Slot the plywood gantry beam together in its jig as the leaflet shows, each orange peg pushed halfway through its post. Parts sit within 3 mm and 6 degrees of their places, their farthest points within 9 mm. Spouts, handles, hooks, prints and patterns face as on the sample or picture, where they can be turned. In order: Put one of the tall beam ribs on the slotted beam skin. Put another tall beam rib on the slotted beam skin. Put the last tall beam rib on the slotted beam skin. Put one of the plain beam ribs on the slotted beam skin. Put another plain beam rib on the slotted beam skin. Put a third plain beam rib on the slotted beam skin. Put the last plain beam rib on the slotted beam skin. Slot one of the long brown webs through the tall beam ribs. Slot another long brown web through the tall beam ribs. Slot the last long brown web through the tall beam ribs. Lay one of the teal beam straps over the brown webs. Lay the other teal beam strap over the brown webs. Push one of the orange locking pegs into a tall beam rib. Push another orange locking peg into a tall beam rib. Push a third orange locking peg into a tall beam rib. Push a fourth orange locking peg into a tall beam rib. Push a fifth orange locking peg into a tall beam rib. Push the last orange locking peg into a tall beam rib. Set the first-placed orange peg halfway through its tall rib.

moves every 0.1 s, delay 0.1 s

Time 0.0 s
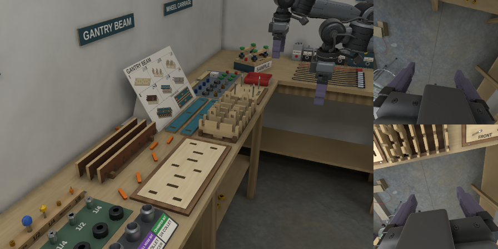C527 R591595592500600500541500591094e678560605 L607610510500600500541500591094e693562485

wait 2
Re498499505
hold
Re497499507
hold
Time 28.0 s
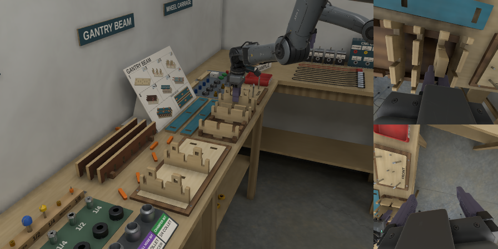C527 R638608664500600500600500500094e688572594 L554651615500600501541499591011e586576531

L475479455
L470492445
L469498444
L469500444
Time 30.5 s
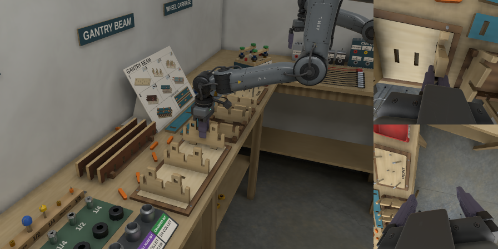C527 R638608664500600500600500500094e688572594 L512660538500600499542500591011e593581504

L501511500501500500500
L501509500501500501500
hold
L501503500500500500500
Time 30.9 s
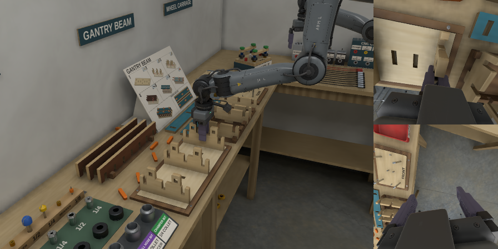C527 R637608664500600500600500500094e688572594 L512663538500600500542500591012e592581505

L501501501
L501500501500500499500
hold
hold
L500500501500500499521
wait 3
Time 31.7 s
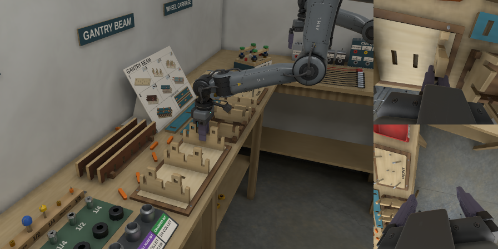C527 R638608664500600500600500500094e688572594 L512663538500600500542500591011e592581505

hold
L500500499
hold
hold
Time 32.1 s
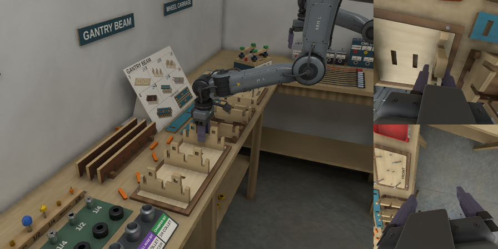C527 R638608664500600500600500500094e688572594 L512663538500600500542500591032e592581505

hold
L500493500
L501484501
L504471504
L508463510
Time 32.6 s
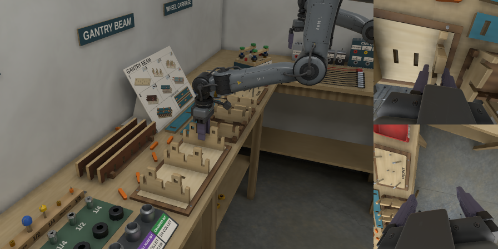C527 R638608664500600500600500500094e688572594 L513659539501600500542500591032e593581505

L518470524
L529484538
L533496542
L529502537
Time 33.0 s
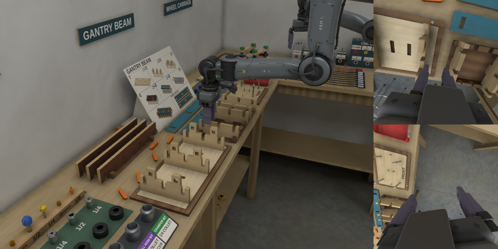C527 R637608664500600500600500500094e688572594 L520647549500600500542500591032e597580502

L518508524
L508511510
L502508502
L500504501
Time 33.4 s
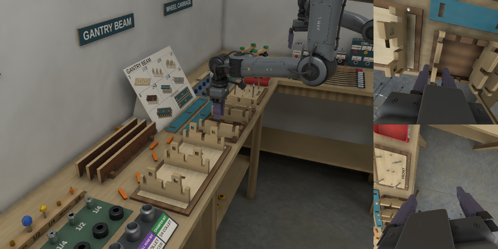C527 R638608664500600500600500500094e688572594 L529650560500600500542500591032e596580502

L500501501
hold
hold
hold
L499505500500499501500
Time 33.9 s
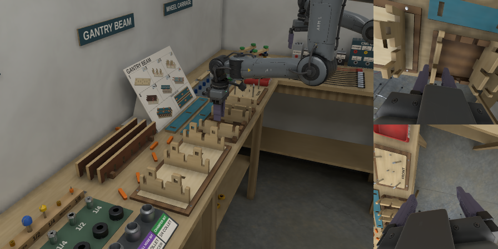C527 R638608664500600500600500500094e688572594 L529651560501600500542500591032e597580502

L500511500
L500518499
L500523500
L500520500
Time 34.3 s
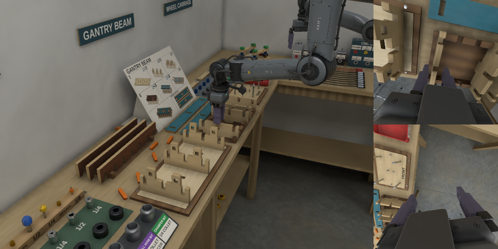C527 R638608664500600500600500500094e688572594 L529656560500600500541500591032e596581503

L500513499
L500506499
L500502500
hold
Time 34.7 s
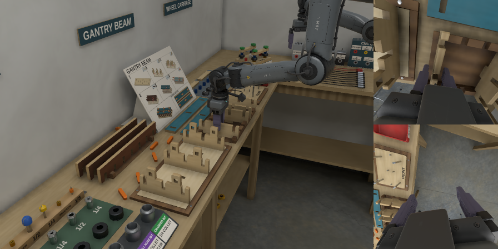C527 R638608664500600500600500500094e688572594 L529662559500600500541500591032e596581504

L500500500500500500468
hold
hold
hold
hold
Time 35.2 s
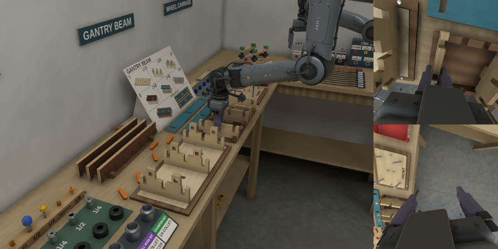C527 R638608664500600500600500500094e688572594 L529662560500600500541500591014e596581504

hold
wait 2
L499492500
L499482500
L499468499
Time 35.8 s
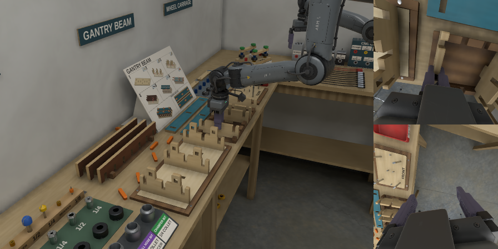C527 R638608664500600500600500500094e688572594 L529660560500600500541500591011e596581504

L498456495
L491451484
L485455472500500500500
L478469460
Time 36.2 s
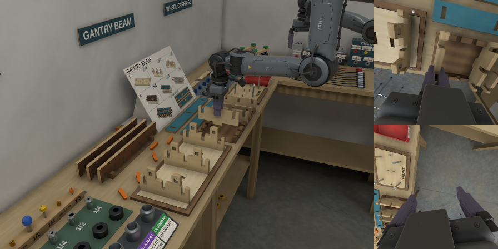C527 R638608664500600500600500500094e688572594 L527643557500600500541500591011e598580500

L474484452
L472494447
L471498446
L471500446
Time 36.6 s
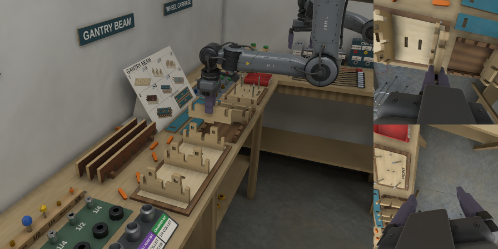C527 R638608664500600500600500500094e688572594 L516634536500600501541500591011e600580501

L470500447
L470501446
L470500446
L470500446
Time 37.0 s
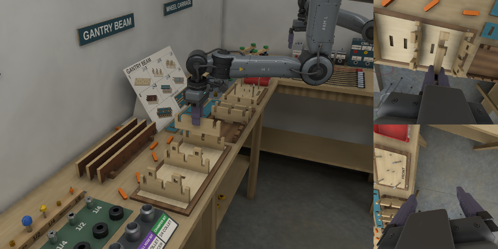C527 R638608664500600500600500500094e688572594 L502634510500600501541500591011e591581505

L471500448
L473505450
L475511453
L480520462
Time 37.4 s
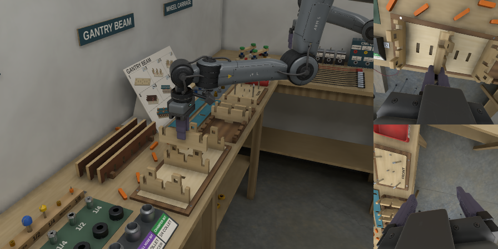C527 R638608664500600500600500500094e688572594 L491635490500600500541500591011e581580504

L485528473
L491536484
L495538491
L498530496
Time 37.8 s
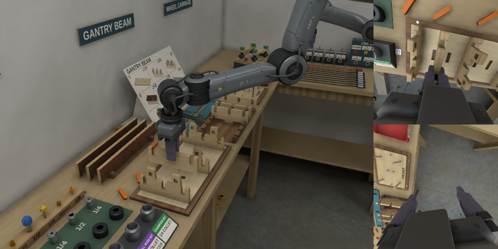C527 R638608664500600500600500500094e688572594 L484647477500600500541500591011e571578499

L499519499
L500510501
L500504501
L500501500
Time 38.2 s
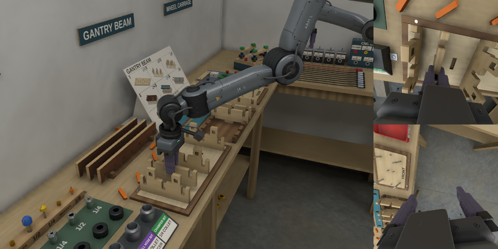C527 R638608664500600500600500500094e688572594 L484657476500600500541500591011e568577497

hold
L500500500
hold
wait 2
L500503500500501499500
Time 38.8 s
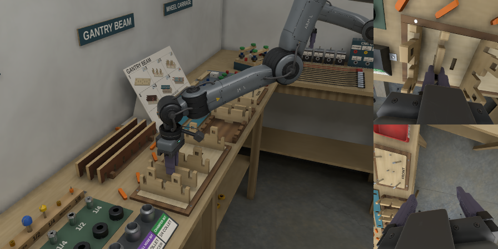C527 R638608664500600500600500500094e688572594 L484657476500600500541500591011e568577497

L500508500
L500509500
L500509500
L500510500499500501500
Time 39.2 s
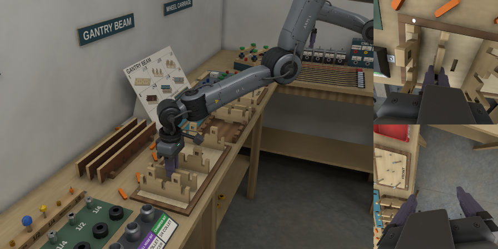C527 R638608664500600500600500500094e688572594 L484660476500600500542500591011e567577497

L501511500
L501509500
hold
L501502500
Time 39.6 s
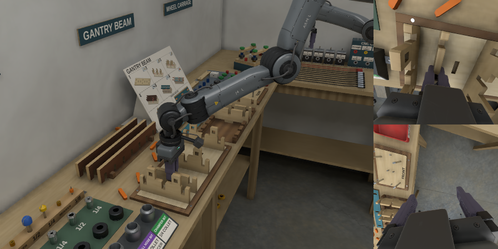C527 R638608664500600500600500500094e688572594 L484663476500600499542501591011e566576496

L500500500500500500500
hold
hold
L500500500500500499521
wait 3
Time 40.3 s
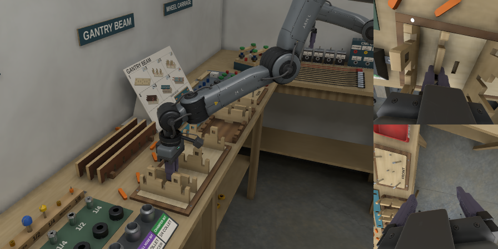C527 R638608664500600500600500500094e688572594 L484663476500600500542500591015e566576496

hold
hold
hold
hold
L500492500
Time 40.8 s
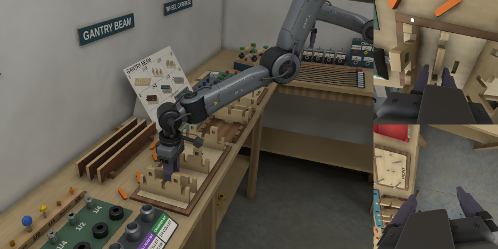C527 R638608664500600500600500500094e688572594 L484663476501600499542500591032e566576496

L501483501
L503470506
L507462514
L515469530
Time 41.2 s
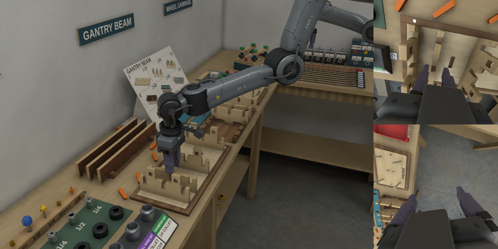C527 R638608664500600500600500500094e688572594 L485650478500600499542500591032e572578499

L523483545
L528493553
L529497554
L528499554
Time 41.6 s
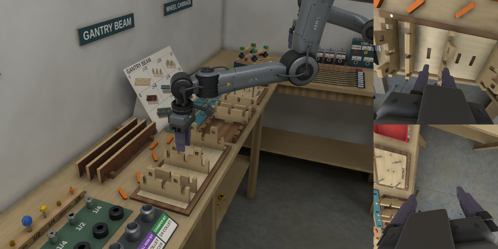C527 R638608664500600500600500500094e688572594 L496645500500600499542501591032e586580504

L528499555
L528499554
L528499553
L528499553501500500500
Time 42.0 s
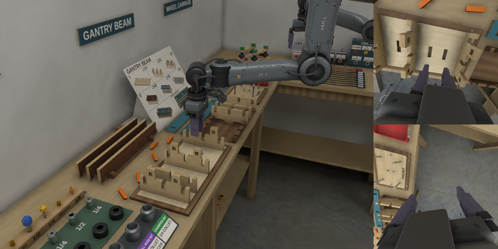C527 R638608664500600500600500500094e688572594 L508645524501600499542501591032e596581503

L527498554
L527498554
L527498553
L527498553
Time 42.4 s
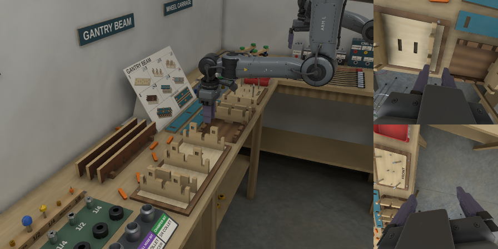C527 R638608664500600500600500500094e688572594 L521644548500600500542500591032e597580501

L528499554
L528499554
L527498554
L527498554
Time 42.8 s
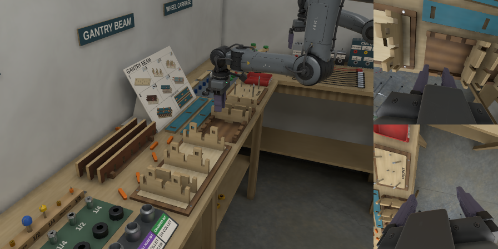C527 R638608664500600500600500500094e688572594 L533643571500600500542500591032e592581504

L527499553
L524507546
L520514538
L512517523
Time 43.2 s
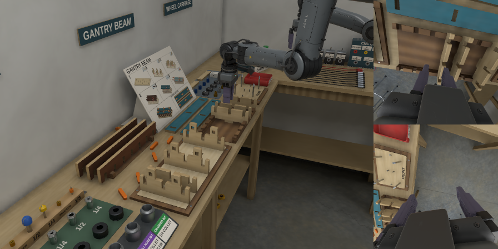C527 R638608664500600500600500500094e688572594 L542645590500600500542500591032e588580512

L504515508
L500510500
hold
L500501501
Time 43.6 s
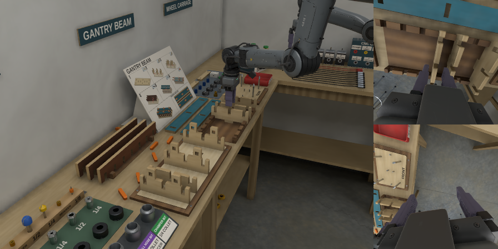C527 R638608664500600500600500500094e688572594 L544651594501600500542500591032e589580518

hold
hold
L500499500500499501500
hold
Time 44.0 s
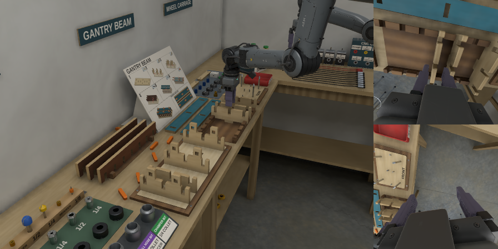C527 R638608664500600500600500500094e688572594 L544651594500600500542500591032e589580518

L500500499500500500500
hold
L500501500
L500505500
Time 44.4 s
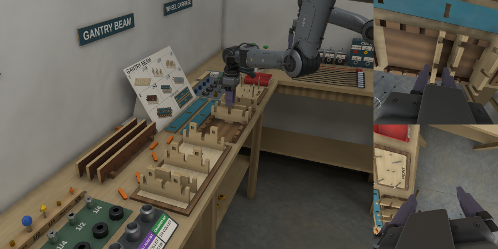C527 R638608664500600500600500500094e688572594 L544651594500600500541500591032e589580517

L500511500
L500519500
L499523500
L500520500
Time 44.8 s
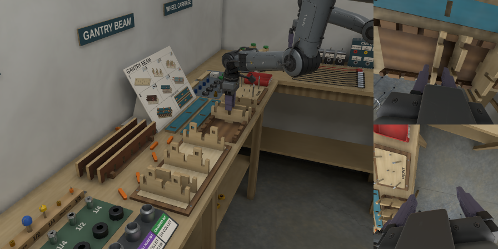C527 R638608664500600500600500500094e688572594 L544659594500600500541500591032e589579520

L500514500
L500507501
L500502500
hold
